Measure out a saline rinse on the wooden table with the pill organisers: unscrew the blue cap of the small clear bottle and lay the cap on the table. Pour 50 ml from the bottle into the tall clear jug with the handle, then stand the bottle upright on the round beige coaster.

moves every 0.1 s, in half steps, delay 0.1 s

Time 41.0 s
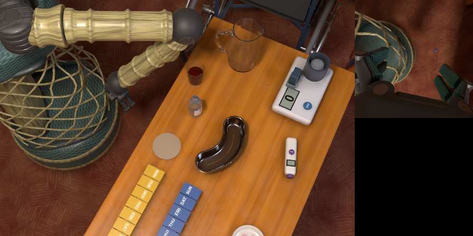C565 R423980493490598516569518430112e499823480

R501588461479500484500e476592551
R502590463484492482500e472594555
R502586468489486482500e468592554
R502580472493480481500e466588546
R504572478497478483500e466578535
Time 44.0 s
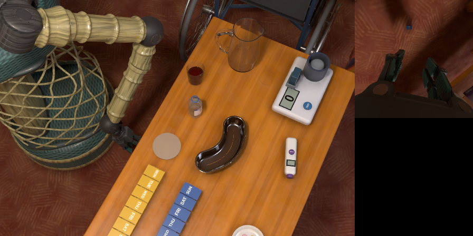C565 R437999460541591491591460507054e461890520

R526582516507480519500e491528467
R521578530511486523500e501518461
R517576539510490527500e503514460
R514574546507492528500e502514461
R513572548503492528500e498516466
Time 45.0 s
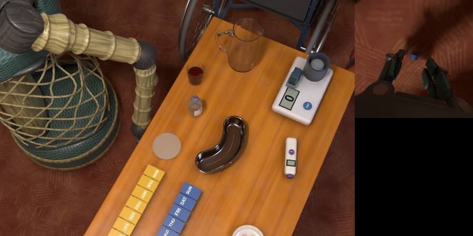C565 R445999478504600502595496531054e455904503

R501510507498498504500
hold
hold
hold
R499508502500500500495
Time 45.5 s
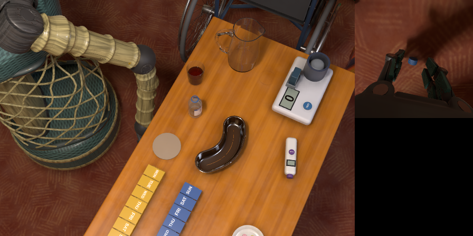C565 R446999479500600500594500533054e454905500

R498520504500498500493
R497534507
R497542507500498500500
R496540505500496500500
R498532504
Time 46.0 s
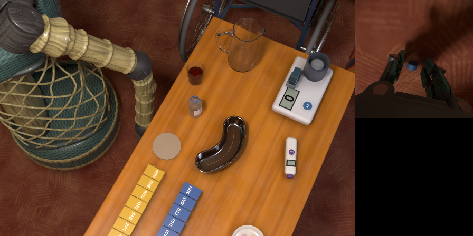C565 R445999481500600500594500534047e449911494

R501520503
R500512500
hold
hold
hold
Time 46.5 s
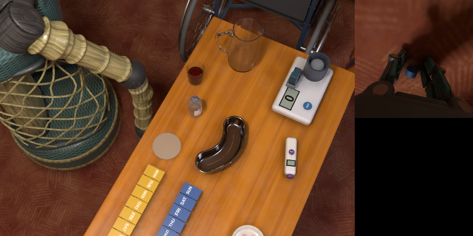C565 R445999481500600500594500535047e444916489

R502500496500500500487
R503502493500500500477
R501502494
hold
hold
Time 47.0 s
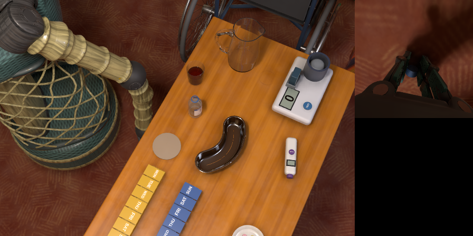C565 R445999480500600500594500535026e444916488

R498502499500500500497
hold
hold
R498494499
R497486501
R499472506e523476540
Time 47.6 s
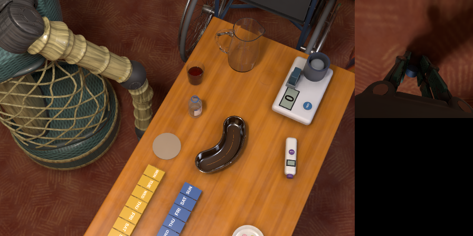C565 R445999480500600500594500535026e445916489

R500460504e531466552
R499454506e533462553
R498456504e530464545
R500466504e522472532
R499478502e513482519
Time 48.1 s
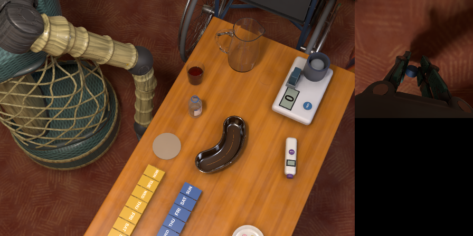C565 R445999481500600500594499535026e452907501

R500490500
hold
hold
hold
R500496500
R500484500e499486502
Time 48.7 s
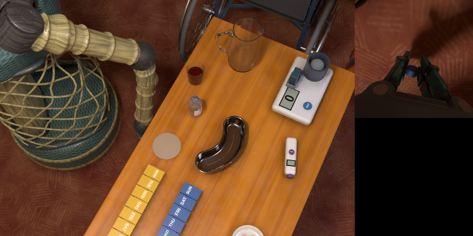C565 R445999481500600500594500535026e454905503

R502470501e498470499
R502458501e501458498
R500450500e505452504
R500448500e506450507
R500454500e503456504
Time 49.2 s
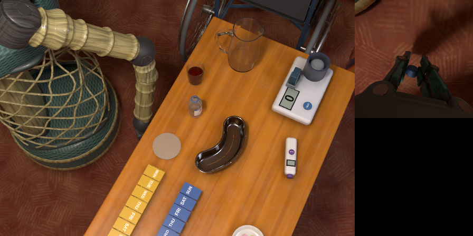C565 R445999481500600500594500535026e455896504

R499460502e500460500
R499460502e500460500
R500460500e500460500
R500460500e500460500
R500460500e500460500
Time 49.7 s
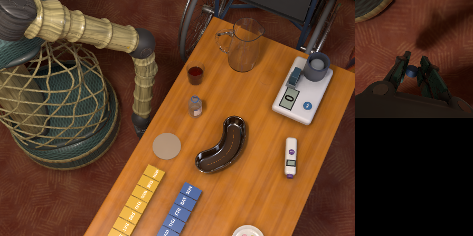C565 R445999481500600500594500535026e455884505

R500462500e499462497
R500468500e494466493
R500478500e492476489
hold
hold
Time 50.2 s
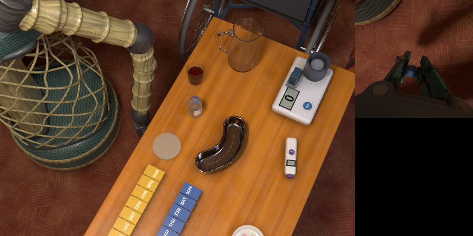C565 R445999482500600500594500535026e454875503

hold
hold
hold
R499492502499496502500
R498482504498490504500
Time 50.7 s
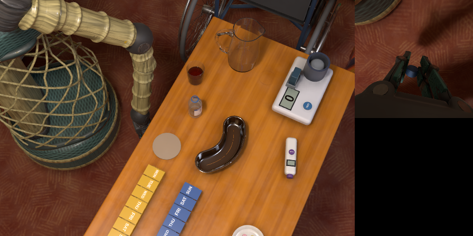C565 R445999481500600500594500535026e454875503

R495470506497484507500
R490460511495476511500
R491450515496470514500
R491444515495470515500
R489442515497468516500
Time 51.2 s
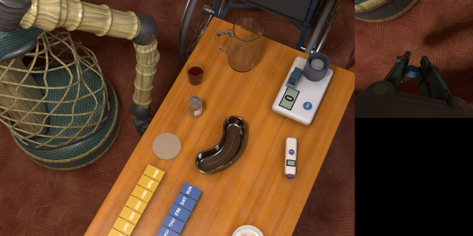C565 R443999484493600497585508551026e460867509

R485440517499468517500
R483438518499468517500
R483438517499468517500
R483438517498468519500
R482438514500468520500
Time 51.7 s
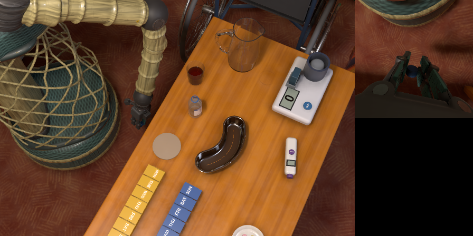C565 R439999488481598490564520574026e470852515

R480436515502470519500
R479436512502470519500
R479434512502470519500e544448452
R479434508502470519500e544450439
R481434507504470520500e541454435
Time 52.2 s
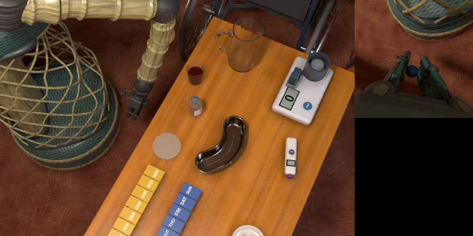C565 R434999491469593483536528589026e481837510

R480434506503470521500
R478434505503472521500
R479434503503472521500
R480434500505472522500e525464441
R481432498505472522500e523464440
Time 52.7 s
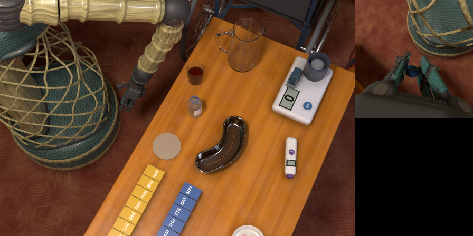C565 R428989493458587476504528596026e490825498

R482432496505472522500
R484434497507472523500
R486434496506474525500
R488434492506474525500e513470449
R490440493507476523500
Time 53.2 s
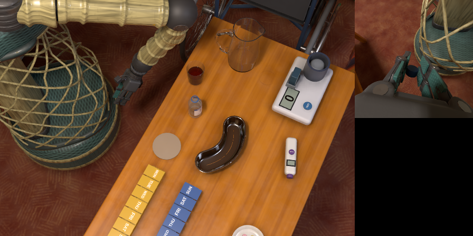C565 R424971492448579468473520594026e495814486

R492446494506480520500
R494460493504486515500
R497474496504492511500
R499490497502496505500
hold
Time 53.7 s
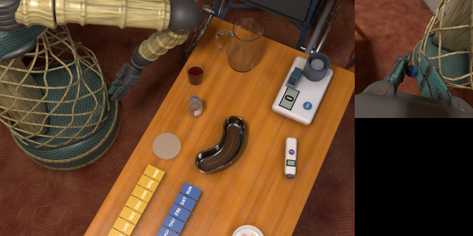C565 R422958490442573463455509589026e497808479

R498500499
hold
R500498500
R500488500500498504500
R498474499502494510500
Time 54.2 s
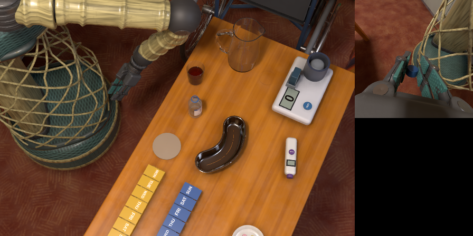C565 R422958490442573463455509589026e497808478

R500454496507488519500e504484458
R502436492509482528500e505478443
R506418487513478535500e504470440
R509408485515474538500e504462440
R513406482519472540500e502460439
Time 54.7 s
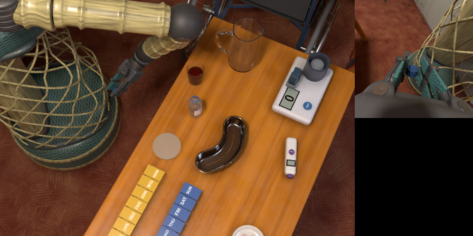C565 R423944488434563459443493582026e498802467

R517408477522470539500e499460440
R522416473523468535500
R528424469528468531500
R532428464530466525500e495446445
R536432460532464521500
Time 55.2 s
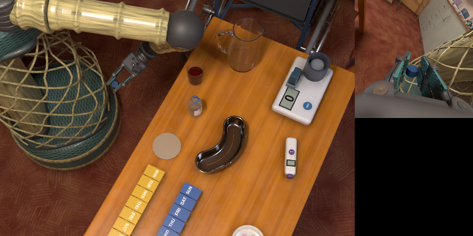C565 R428920481428550451431457558026e498789452

R541438455533462515500
R545440455533462509500
R549442457534462503500e477422430
R551444457532460497500e472422427
R552448456528458491500
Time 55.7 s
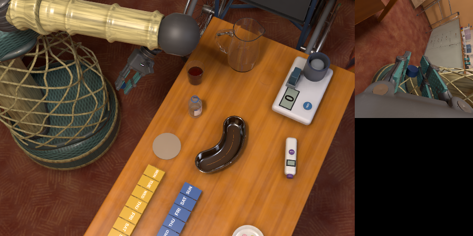C565 R440903470440559446424437514026e494770435

R553452456525458485500
R557456458517458477500
R558462456508460473500e473430472
R560472453500464467500e481446489
R560480451494466462500e491458509
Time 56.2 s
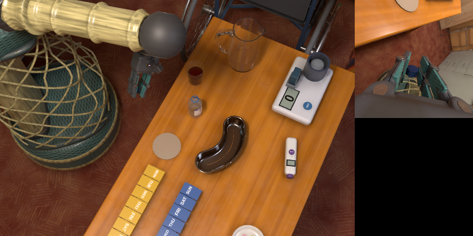C565 R455891458474577442418451471026e486749422

R560486451486470458500e502470523
R560490453483474457500e511488534
R560494457482476454500e519502540
R558496461483478452500e524518544
R551502466484480455500e527530541
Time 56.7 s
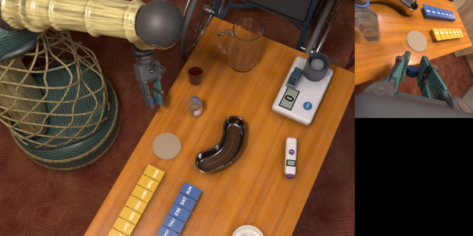C565 R471887444519572433415478453026e486743426

R546508473485480460500e527544541
R541520473487480467500
R535534477489480475500
R528542478491482482500
R522546481490484489500e520562527
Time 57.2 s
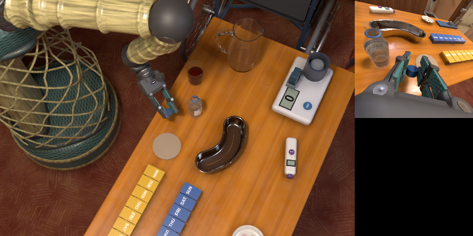C565 R484891436552552432421499439026e492754436

R517542483493488492500
R512534488495492496500
R505522494497496496500
R501514498
R500508500
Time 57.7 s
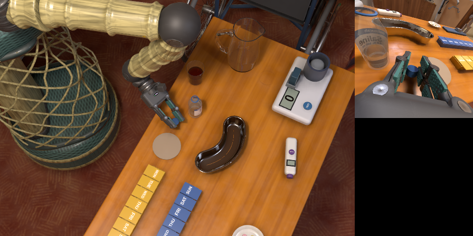C565 R488901432562544435427500431026e496767442

R500506500
hold
R500500500
hold
hold
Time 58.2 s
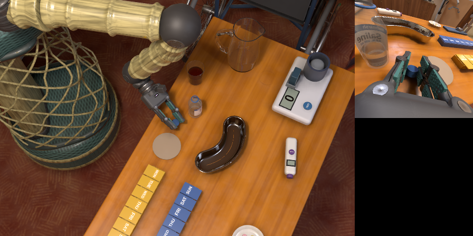C565 R488903432562544435427500431026e496769442

R500498500500500500517
hold
hold
hold
R499500502500500500510
R495494506
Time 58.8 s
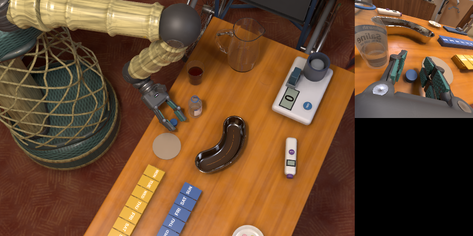C565 R488903432562544435427500431044e496769442

R490488513500498500510
R482478520500496500500
R478468529498494499514e505486536
R484462539497492496500e510482564
R496460542495488496505e513474596
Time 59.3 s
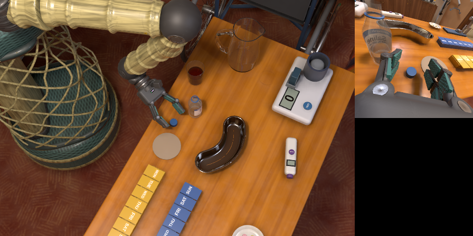C565 R485898436564543436429500429075e497766447

R516464545495484496500e507474594
R534472545494480493500e504478595
R542482537494478493500e502484600
R542492533494480493500e501492582
R533498524495484496500
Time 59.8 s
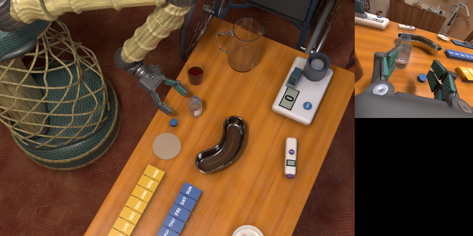C565 R490890447576537446442501419080e499760472

R521502512497490496500
R509502504499494497500
hold
R499498502
hold
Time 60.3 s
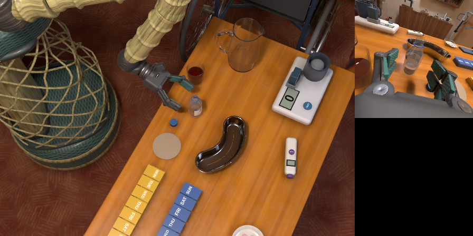C565 R495890451581534452449500414080e498761479

R500500500
R504504497
R511508494
R521514488
R527520484500500500488
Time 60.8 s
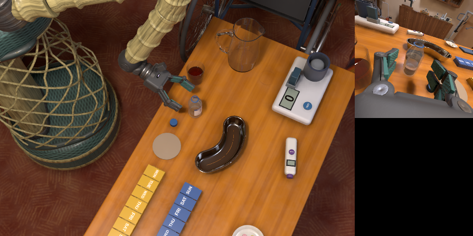C565 R496891450581534452449500414080e499761479

R533524482
R535524481
R529520485e502508486
R521516488e502506486
R515510492
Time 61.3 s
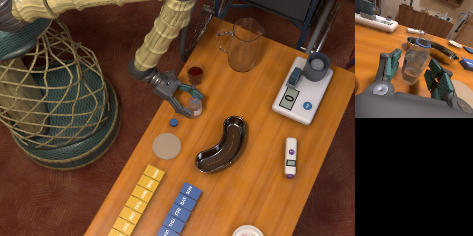C565 R505897446581534452449500414068e499764476

R507506494
R503502499
hold
hold
R499500502500500500471
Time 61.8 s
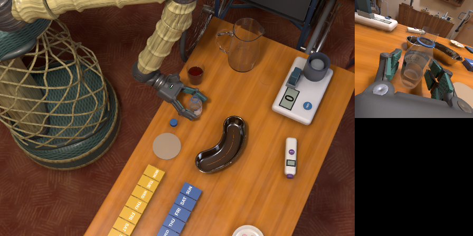C565 R507899444581534452449500414068e499765475

hold
hold
hold
R498498499
R498494499
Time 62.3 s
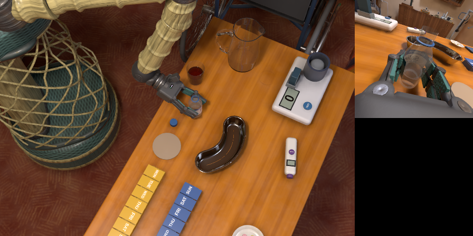C565 R507899444581534452449500414048e499765476

R500486500
R499476502
R499470502
R500466500e494466493
R500466500
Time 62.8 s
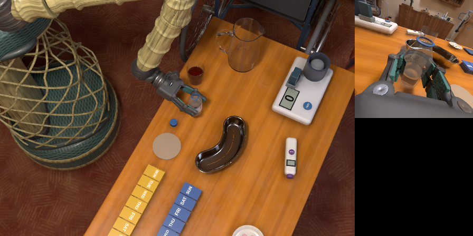C565 R507893444581534453449500414048e499761476

R500474500
R500484500
R500492500
hold
hold
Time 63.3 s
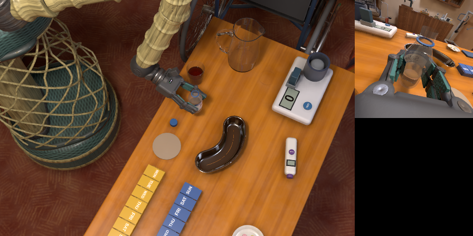C565 R507889444581534452449500414048e497755475

R506490505496500503500
R515480511492502507500
R528468520485504513500
R540456527476504518500e481434546
R552446535472504522500e472422560
